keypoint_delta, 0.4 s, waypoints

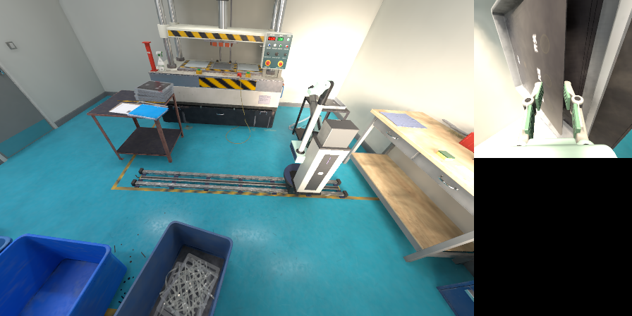R 1275 941 2332, 74 67 3, -67 74 -2, 36. Base. Camera 1744, 3 69 72, 100 -5 0

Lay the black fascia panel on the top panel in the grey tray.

R446428499499499500506494499 B500500500
